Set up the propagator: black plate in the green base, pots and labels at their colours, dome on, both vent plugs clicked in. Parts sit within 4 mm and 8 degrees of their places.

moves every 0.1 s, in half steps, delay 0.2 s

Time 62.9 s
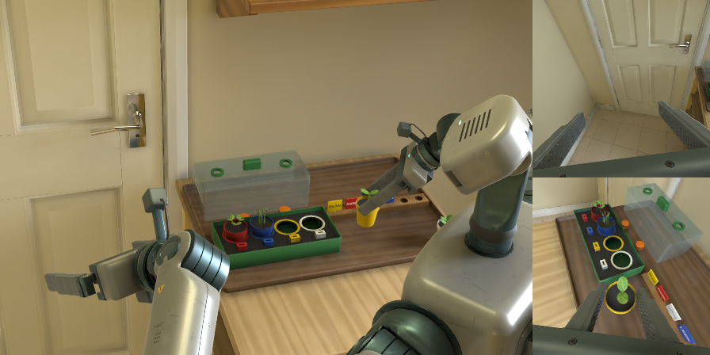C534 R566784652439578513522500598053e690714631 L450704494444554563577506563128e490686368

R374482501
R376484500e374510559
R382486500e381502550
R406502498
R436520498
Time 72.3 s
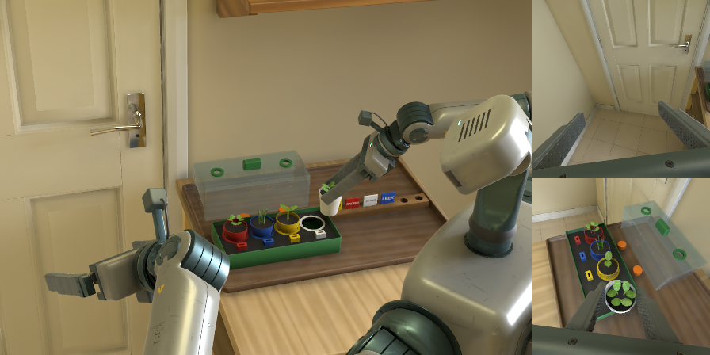C534 R546782656439578514522500598053e672716643 L450704494444554563577506563128e490686368

R498522500
hold
hold
hold
R500506500
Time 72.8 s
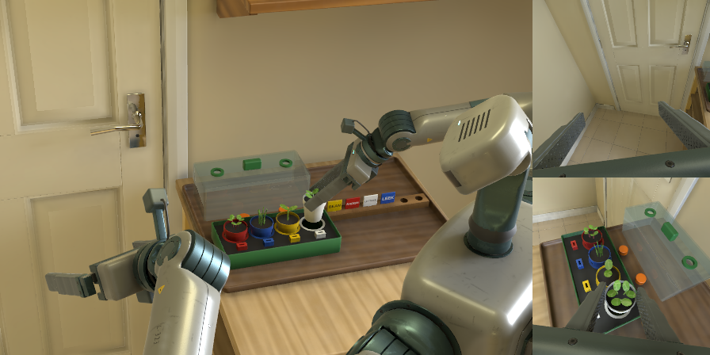C534 R540787657439578514522500598053e665718647 L450704494444554563577506563128e490686368

R500514500e494496504
R502526498
R502530498
R502538498
R502540498
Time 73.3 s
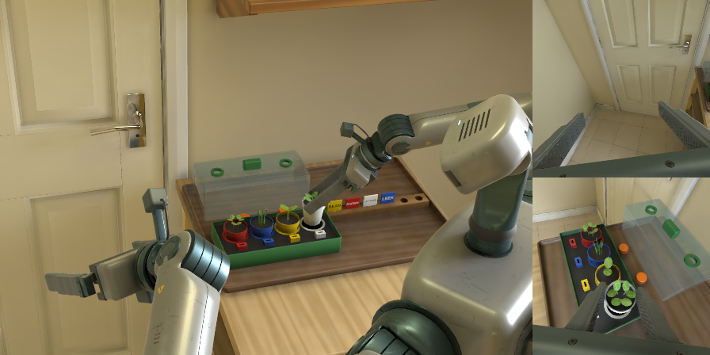C534 R540790657438578514522500598053e664718647 L450704494444554563577506563128e490686368

R502536498
R502526498
R502514498
hold
hold
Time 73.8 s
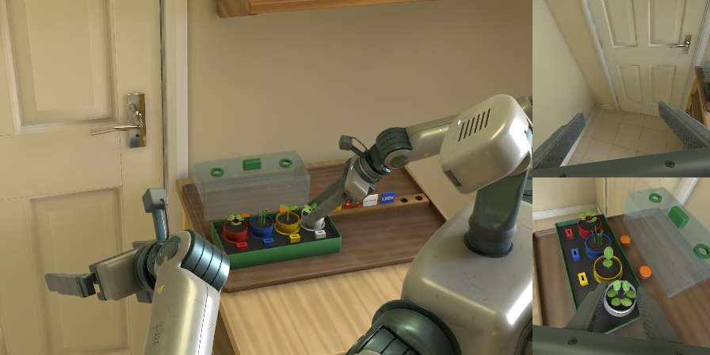C534 R540798657438578514522500598053e663720647 L450704494444554563577506563128e490686368

hold
R502498500500500500512
hold
hold
hold
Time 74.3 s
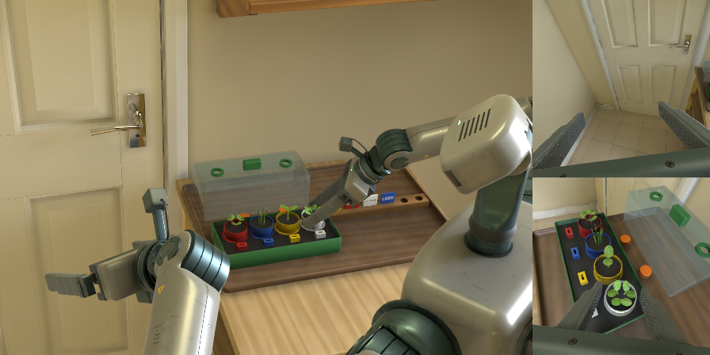C534 R540798657439578514522500598065e663720647 L450704494444554563577506563128e490686368

R500494498
R500472500
R504450502500498500492
R517436511500492500500
R534442522500482500485
R551462539500472502500
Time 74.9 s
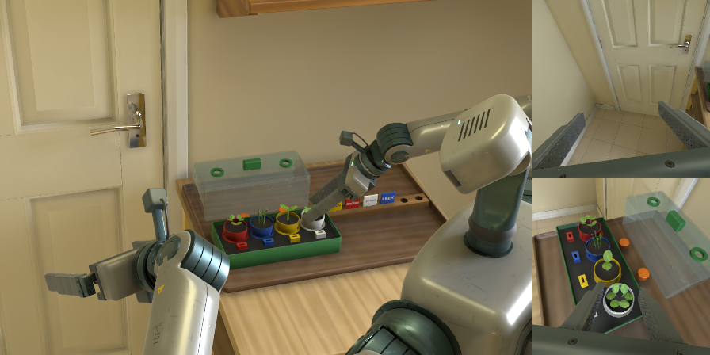C534 R540793657438578513521500598057e663719647 L450704494444554563577506563128e490686368

R562484550498466502488
R570498557498462504500
R572502559500458504487
R574502559500456504500
R576502559500456504495
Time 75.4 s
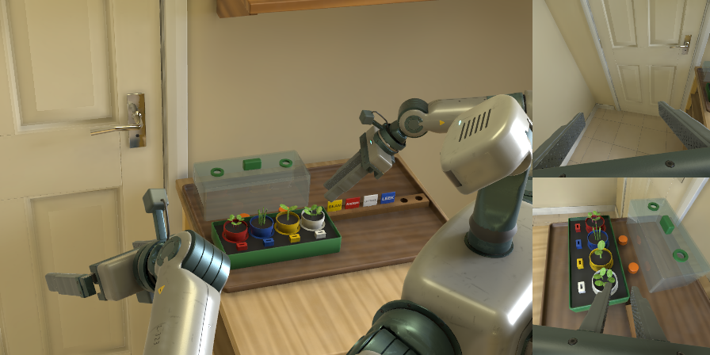C534 R552788666436577499500501600021e673717643 L450704494444554563577506563128e490686368

R565510550500462504500
R553524541500470504500
R534534524502480502500
R519538511
R506528502
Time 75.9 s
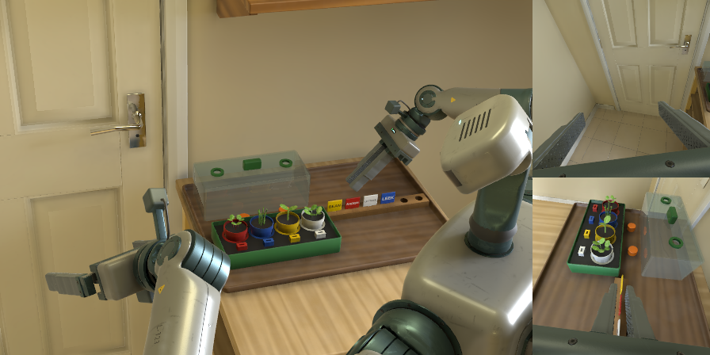C534 R566791678437575482473501596015e675717641 L450704494444554563577506563128e490686368

hold
hold
hold
R502514498
R502530498
R502538498
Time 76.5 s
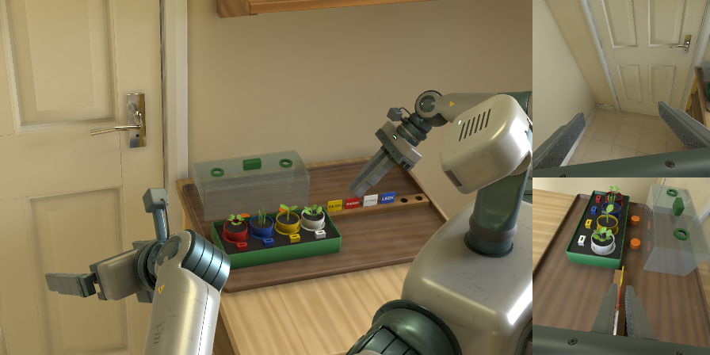C534 R567795678437575481470500595015e673718642 L450704494444554563577506563128e490686368

R502532498
R502518498
hold
R500500498500500500500
R500498498500500500495
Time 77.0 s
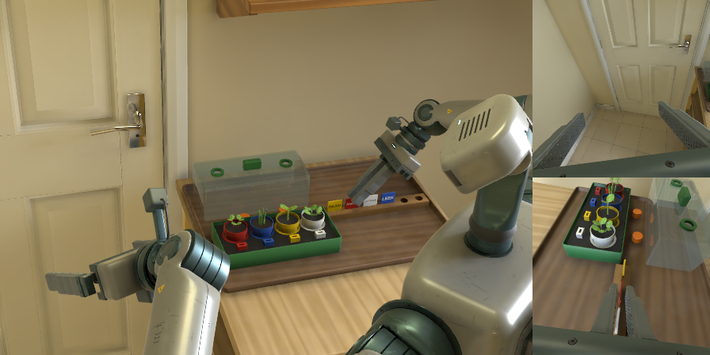C534 R567802678437576480470500595015e672719643 L450704494444554563577506563128e490686368

hold
R502498498500500500495
R502496498500500500497
hold
R500496498500500500497
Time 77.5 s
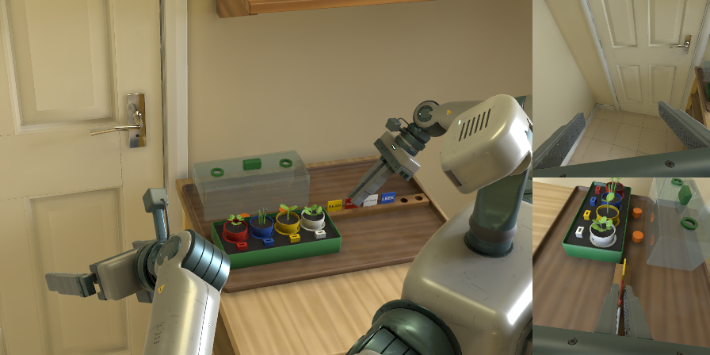C534 R567802678437576480470500595010e672719643 L450704494444554563577506563128e490686368

hold
R500498498
R502494500
R502478500
R500454498500500500504
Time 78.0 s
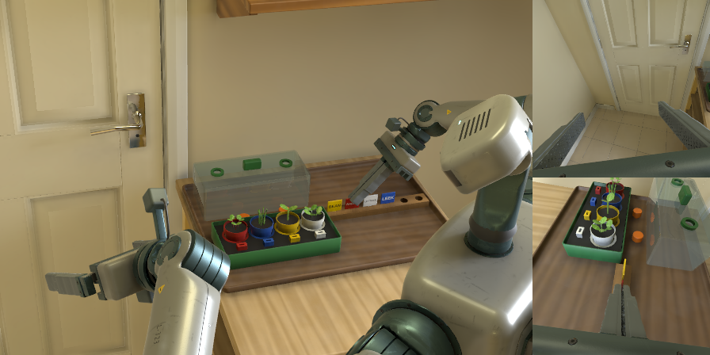C534 R567802678438576480470500595002e672719643 L450704494444554563577506563128e490686368

R496420494
R487394487
R468382474
R449386459
R426406441
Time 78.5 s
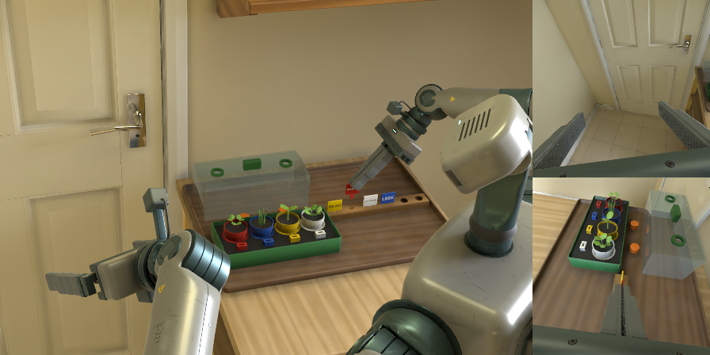C534 R566789678438576480470500595002e674717642 L450704494444554563577506563128e490686368

R409430430e463488521 Le500498502
R398458419
R392476415
R388488411
R388496411
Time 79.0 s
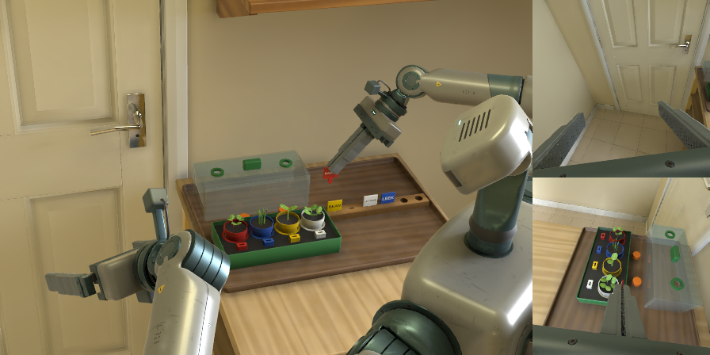C534 R549773665438576480470500595002e670715644 L450704494444554563577506563128e490686368

R388498411
R390498411e404492529
R390498411e396486527
R390502413
R394520417
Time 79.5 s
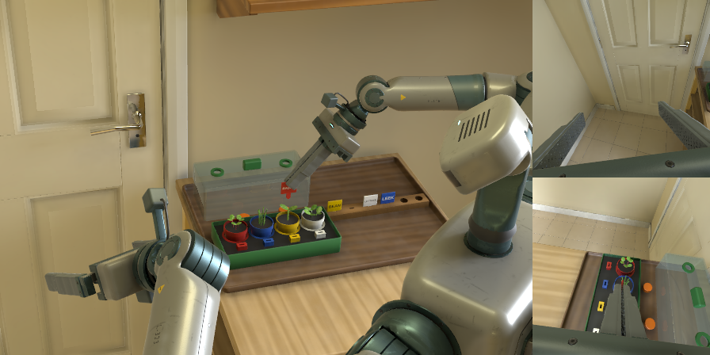C534 R524772647438576480470500595002e653714651 L450704494444554563577506563128e490686368

R405542424
R430570443
R455584463
R481576483
R496556494
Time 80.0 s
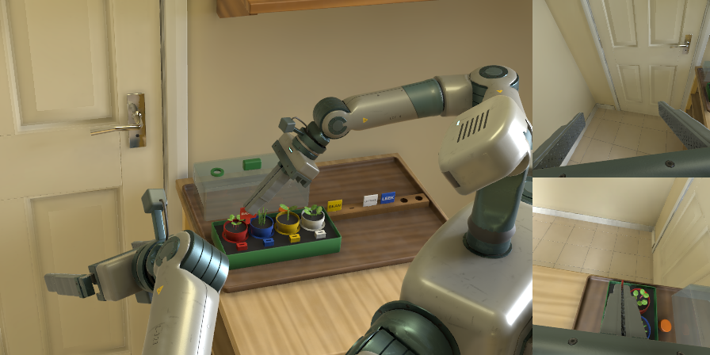C534 R504780631438576480470500595002e630714655 L450704493444554563577506563128e490686368

R502530498
hold
hold
hold
R502506502
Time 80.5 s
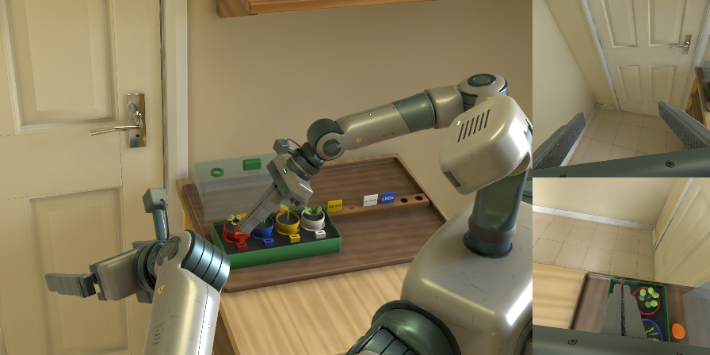C534 R502790630438576480470500595002e626719656 L450704494444554563577506563128e490687368

R502512502e496500500
R502518502e494500500
R502518500
R502518500
R502516500
hold
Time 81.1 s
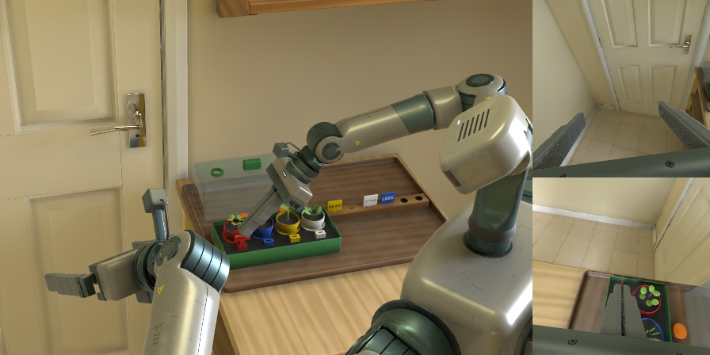C534 R502793630438576480470500595002e626719656 L450704494444554563577506563128e490687368

hold
R502500498
hold
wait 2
R502500500500500500513
hold
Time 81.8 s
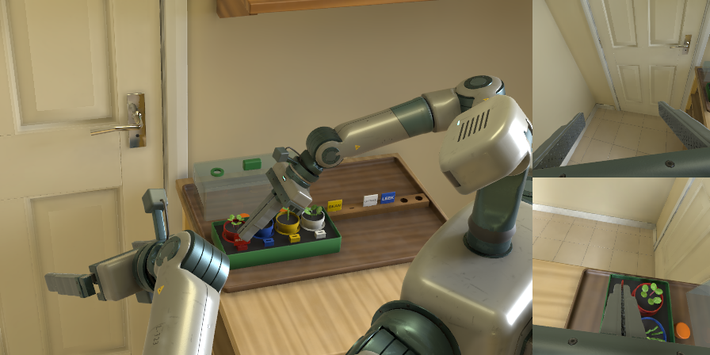C534 R502795630438576480470500595002e625720656 L450704494444554563577506563128e490687368

hold
hold
R502480500
R504452500
R519426511
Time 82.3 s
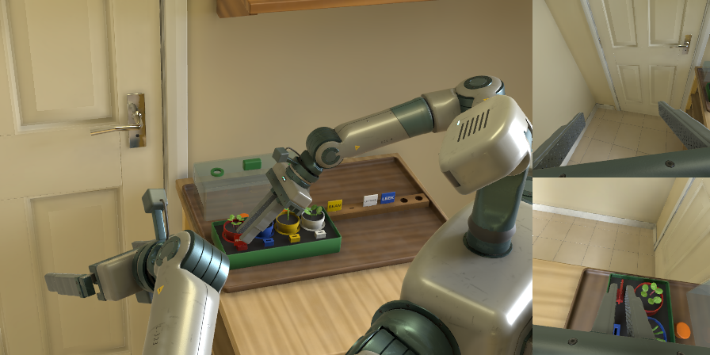C534 R502795630438576480470500595015e625720656 L450704494444554563577506563128e490687368

R544418525
R571432543
R594458560
R609482567
R615494572
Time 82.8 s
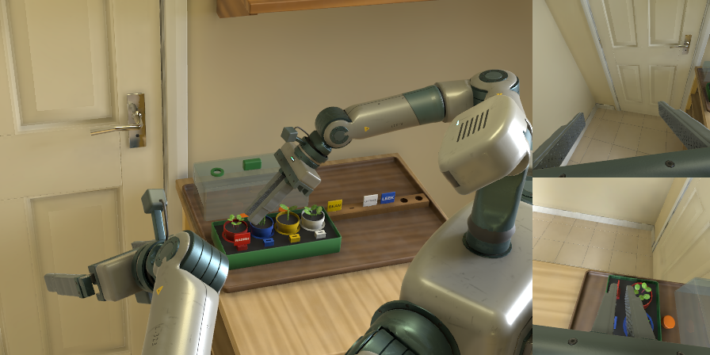C534 R508783634438576481470500595015e633716655 L450704493444554564577506563128e490687368

R617498572e603496475
R615498572
R615498572
R615500572
R615498572500500498500
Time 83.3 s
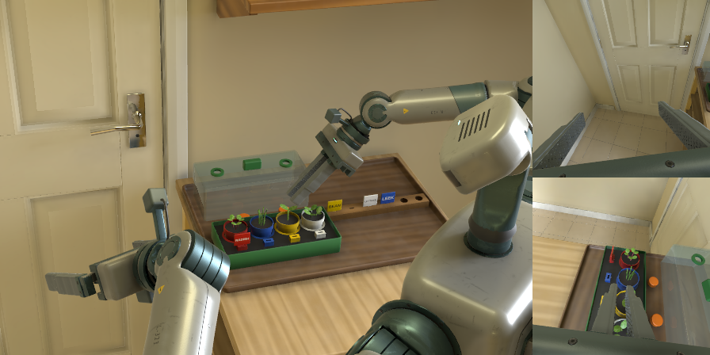C534 R531780649437575480470500595015e657716650 L450704494444554563577506563128e490687368

R615498572
R615498572
R615500572
R615498572
R613498573
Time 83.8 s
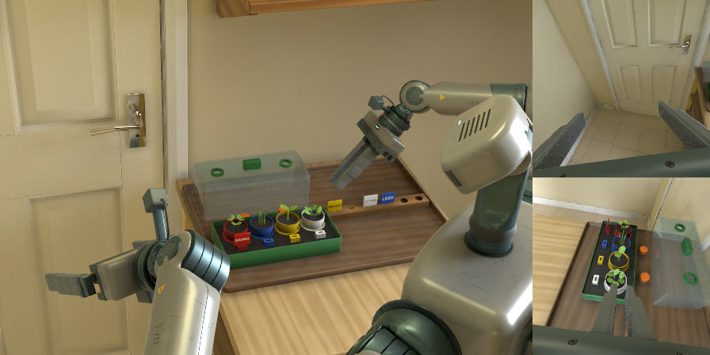C534 R556780664438576480470500595015e674716642 L450704494444554563577506563128e490686368

R613506571502498498500
R609520569
R592540558
R567564542
R540574521
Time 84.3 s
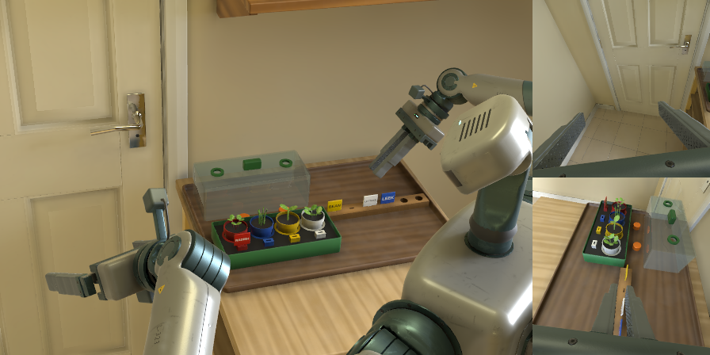C534 R580782680438576480469500595015e683715636 L450704494444554563577506563128e490686368

R519564509
R506542502
R502520498
hold
hold
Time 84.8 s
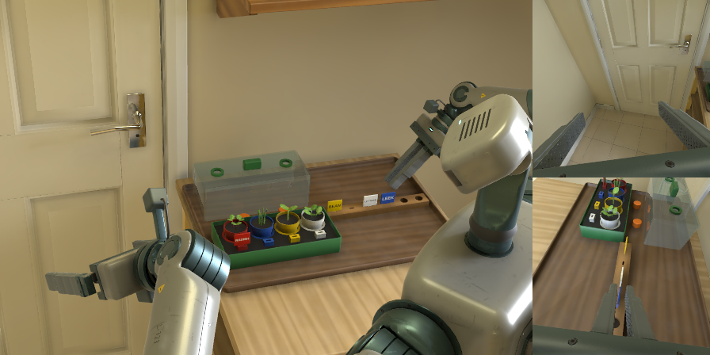C534 R589795686439576480469500595015e682716637 L450704494444554563577506563128e490686368

hold
R500514498500502500500
R500528496
R502536496500502500500
R502530498
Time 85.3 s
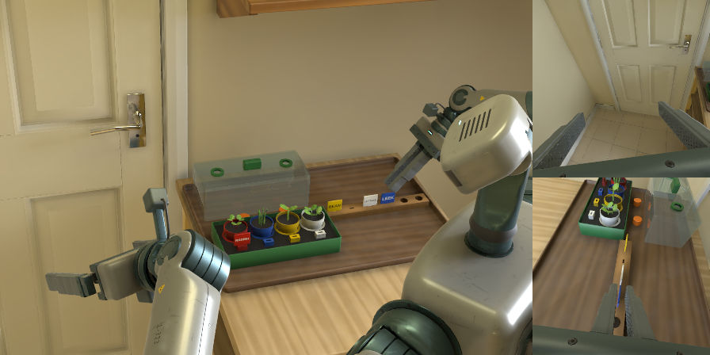C534 R589797686439576480470500595015e682716637 L450704494444554563577506563128e490686368

R502518498
hold
hold
R500498498500500500495
hold
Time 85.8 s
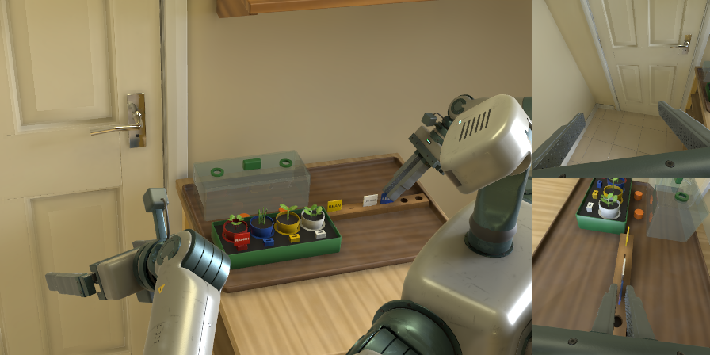C534 R589802685438576481470500595015e681717638 L450704494444554563577506563128e490686368

R500498498500500500495
R502498498500500500497
hold
R502498498500500500497
R502494498
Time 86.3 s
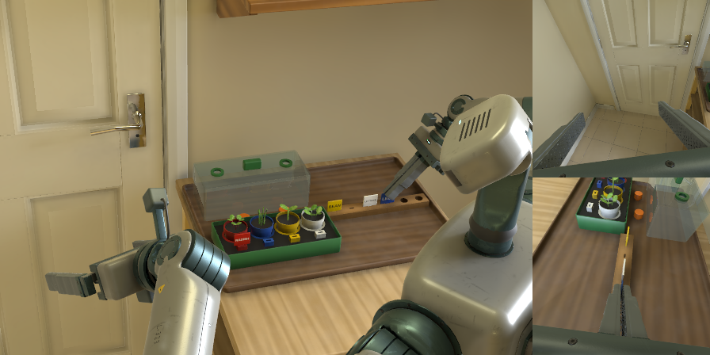C534 R589802685438576480470500595003e680717638 L450704494444554563577506563128e490686368

R500478498
R500456498
R496426494
R487402489500500500504
R468390476
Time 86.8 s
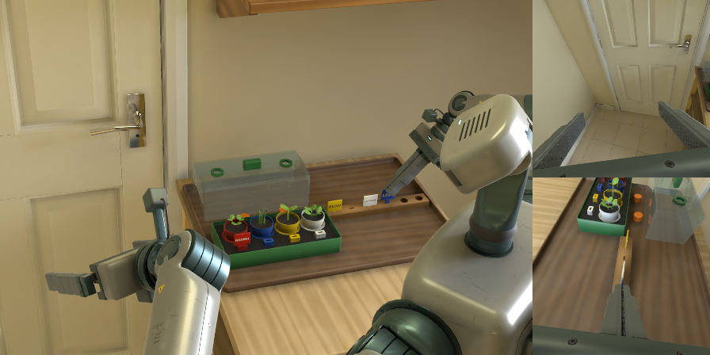C534 R589798685438576481470500595002e681717638 L450704494444554563577506563128e490686368

R451394463
R426414447
R411438434
R399464425
R392482421
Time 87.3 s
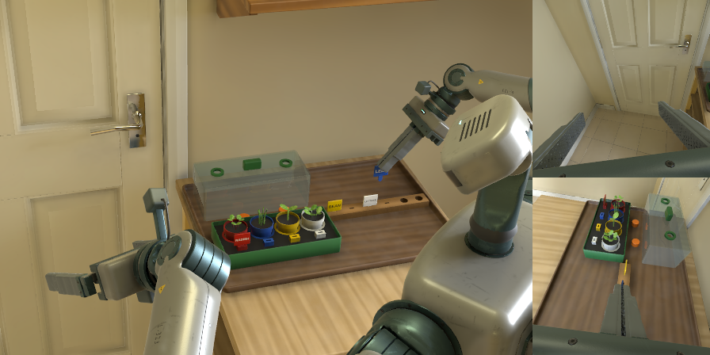C534 R580778679439577481470500596002e684715636 L450704494444554563577506563128e490686368

R392492421
R390496421
R392498421e442500534 Le500500500
R392498421
R390496419
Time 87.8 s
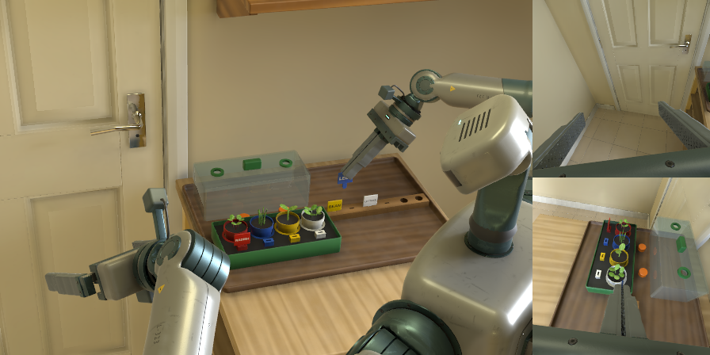C534 R557775663439577481470501595002e676715641 L450704494444554563577506563128e490686368

R388496417
R390496419
R394500421
R397514423e402498533
R407532430
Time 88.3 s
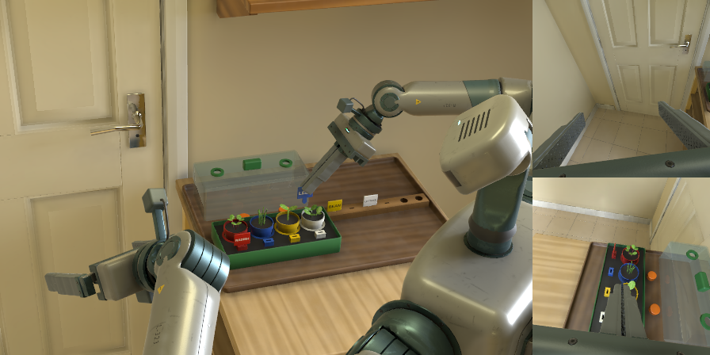C534 R533775647439577480470501595002e661715648 L450704494444554563577506563128e490686368

R430554447
R456570467
R481566485
R496550494
R502528498
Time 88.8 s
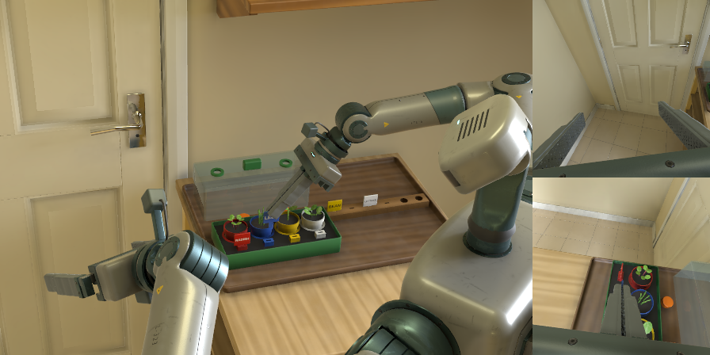C534 R517785635439577480470501595002e643717654 L450704494444554563577506563128e490686368

hold
hold
hold
hold
hold
R502504500
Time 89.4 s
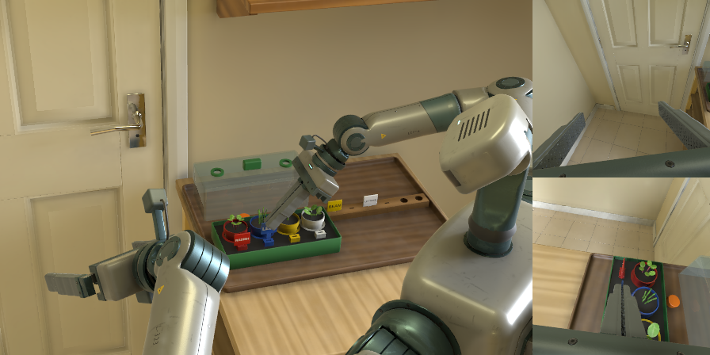C534 R516790635439576480470500595002e641719654 L450704494444554563577506563128e490686368

R502510498
R502516498
R502518498
R502518500
R502516500
R502510500
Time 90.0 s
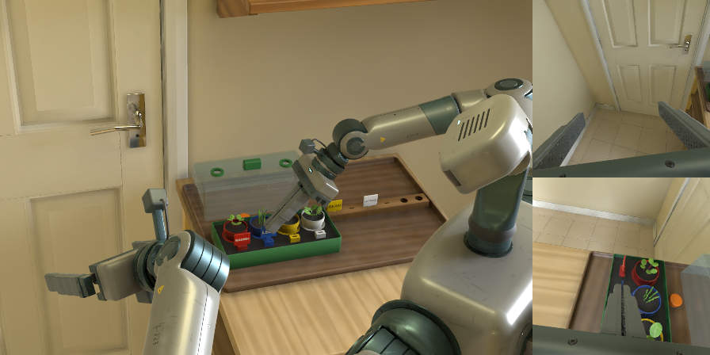C534 R516793635439576480470500595002e640720654 L450704494444554563577506563128e490686368

hold
hold
hold
R502498498502500500513
hold
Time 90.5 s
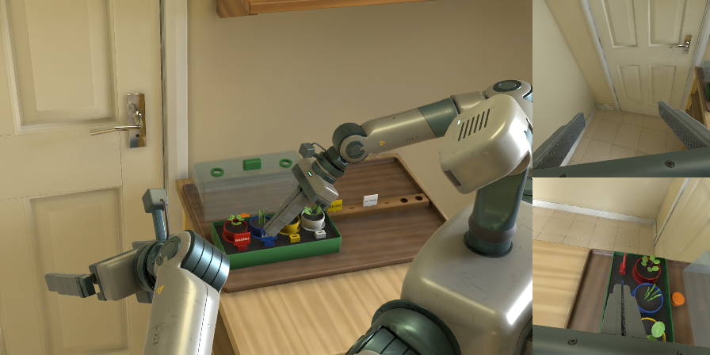C534 R517795635439576480470500595002e640721654 L450704494444554563577506563128e490686368

hold
hold
R502494500
R502470500
R504442502
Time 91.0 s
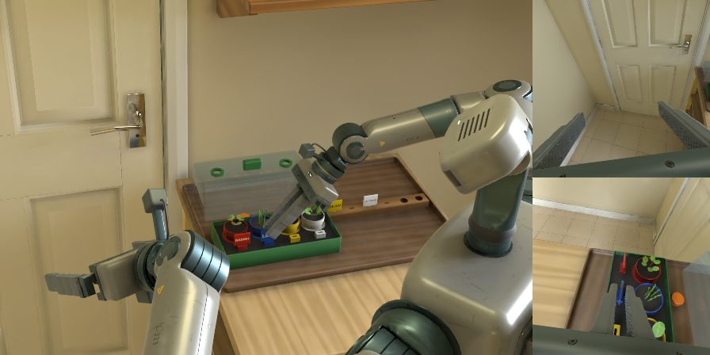C534 R517795635439577481470500595015e640721654 L450704494444554563577506563128e490686368

R513420509e522468499
R526420522
R549442547
R569468570
R586490586
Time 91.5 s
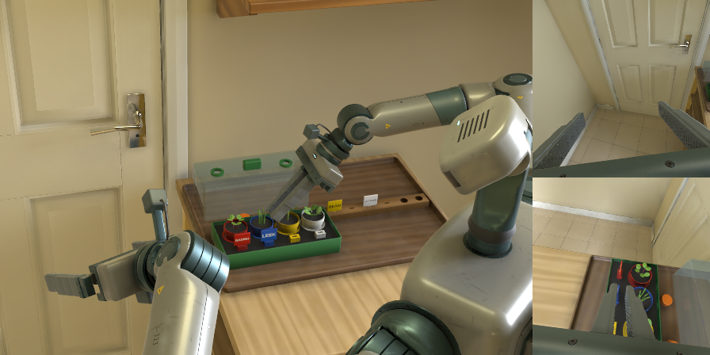C534 R519782637439577481470499595015e643717654 L450704494444554563577506563128e490687368

R592496592
R595498594
R592498592
R592498592
R590500590
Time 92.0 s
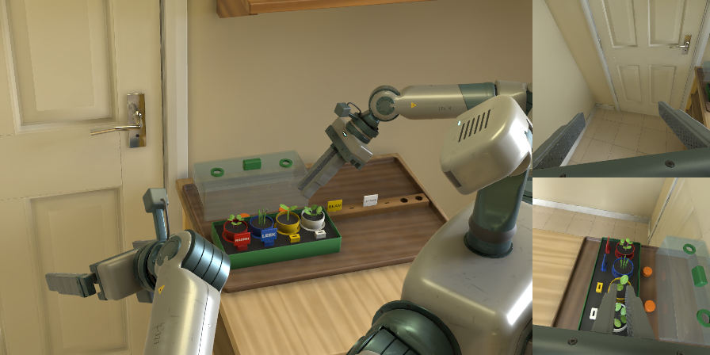C534 R537780656438576481470500595015e659717649 L450704494444554564577506563128e490687368

R582514583
R569530570502500498500
R545556545
R524572524e492508505
R509570507e488508505
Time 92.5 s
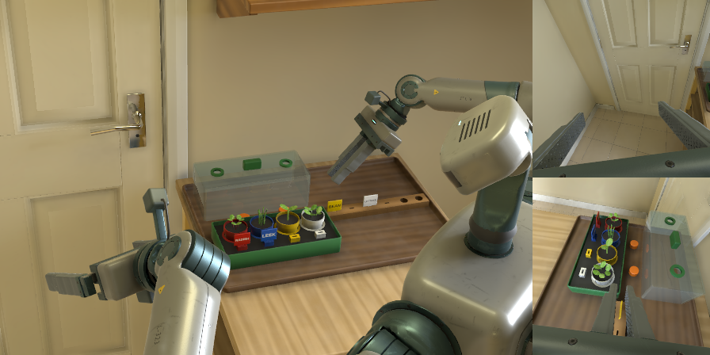C534 R554783673439577481470500595015e668717645 L450704494444554563577506563128e490686368

R504552502e490504505
R502528498
hold
hold
hold
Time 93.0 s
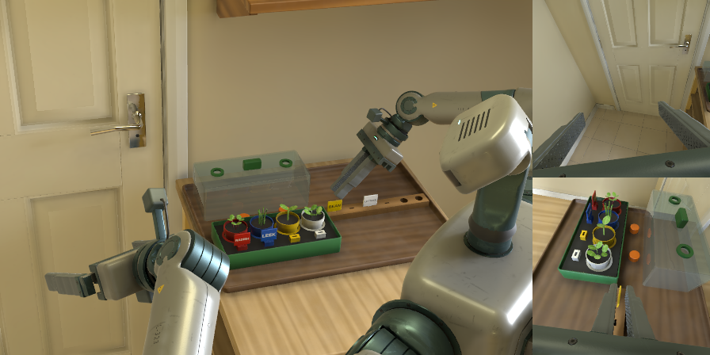C534 R556795675439577481470500595015e667719646 L450704494444554563577506563128e490686368

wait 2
R502514498
R502530498498500500500
R502540498
R500534498
R500520498
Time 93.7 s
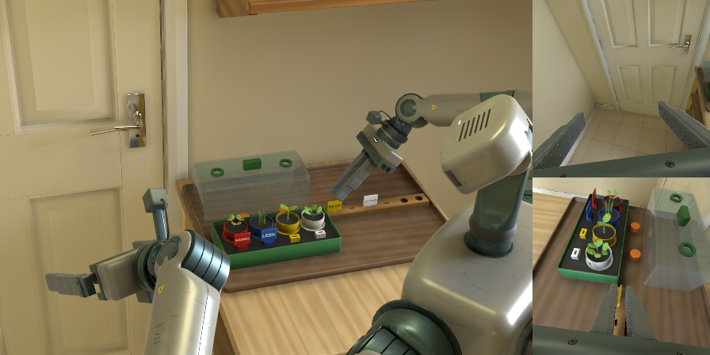C534 R556797675439577481470500595015e667719646 L450704494444554563577506563128e490686368

hold
hold
R502498498500500500495
hold
R502498500500500500497
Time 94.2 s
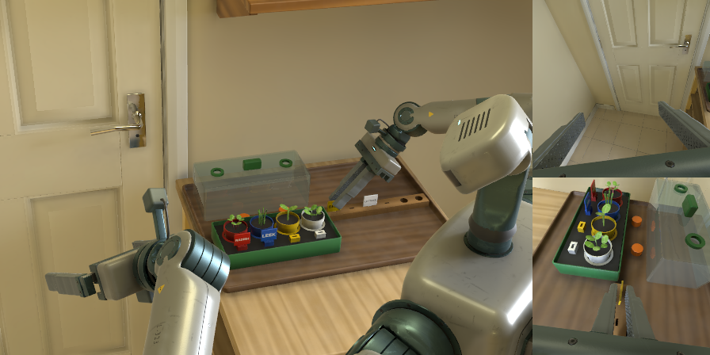C534 R556802675439577481470500595015e665720646 L450704494444554563577506563128e490686368

hold
R502498500502500500497
hold
R500494498
R500478498
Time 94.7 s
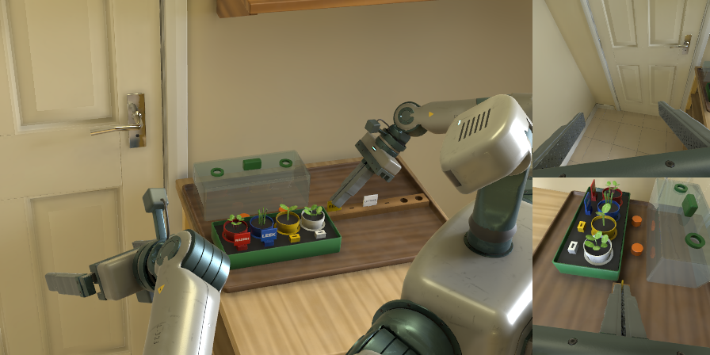C534 R556802675439577481470500595002e665720646 L450704494444554563577506563128e490686368

R500458498
R502428498500500500504
R500404496
R493388486
R482388471
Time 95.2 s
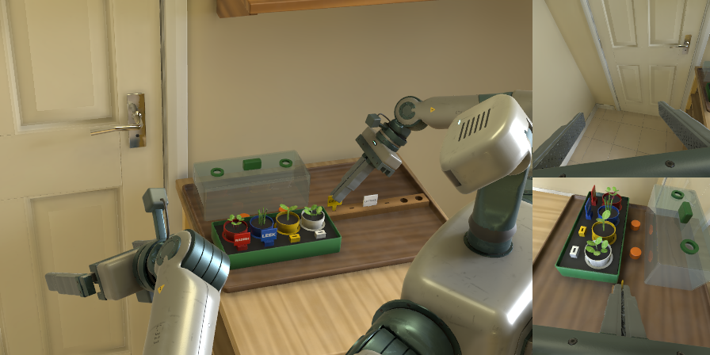C534 R556797675439577481470500595002e667719646 L450704494444554563577506563128e490686368

R466410446
R449438421
R433468402498500502500
R429486393e469494516
R426494391e459496519
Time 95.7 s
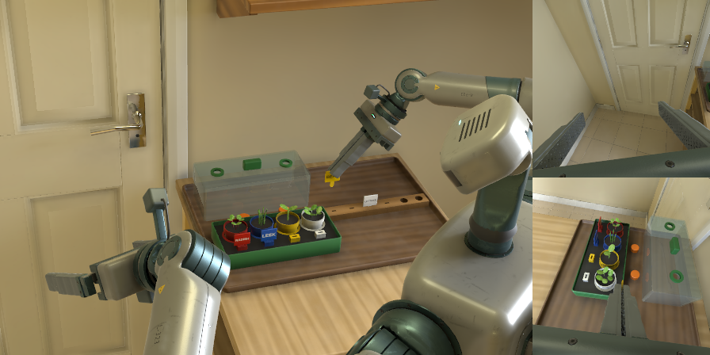C534 R551776668440577481470500595002e669716645 L450704494444554563577506563128e490686368

R429498393e453496521
R437514404e451502519
R448532419e453506517
R468556448e463514513
R484572471e471514510
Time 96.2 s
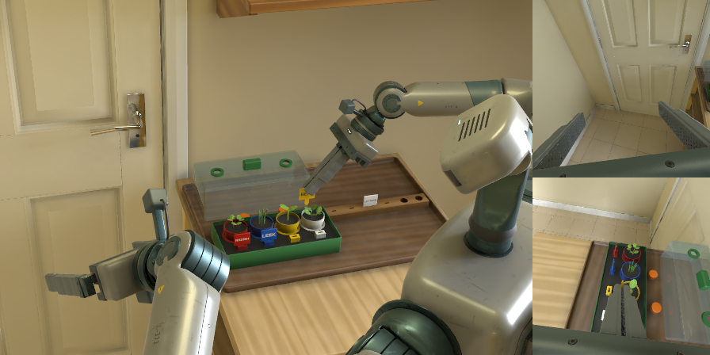C534 R535776646439577481470500596002e661715648 L450704494444554563577506563128e490686368

R497568490500500500500e482514505
R502550498e488514503
R504526500e492506503
Re496504500
hold
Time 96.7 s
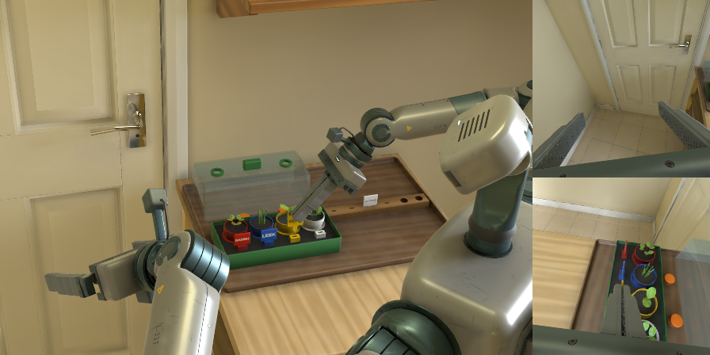C534 R531788639439577481470500595002e655718650 L450704494444554563577506563128e490686368

hold
hold
hold
R500504500
R500512500
R502518500
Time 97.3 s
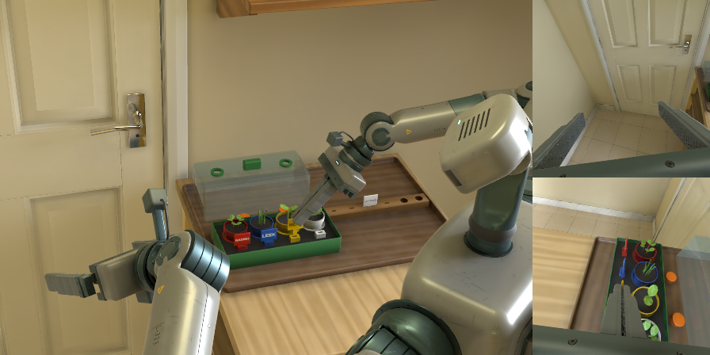C534 R531790639439577481470500595002e655718650 L450704494444554563577506563128e490686368

R502520498
R502518498
R502514498
R502508498
R502504498
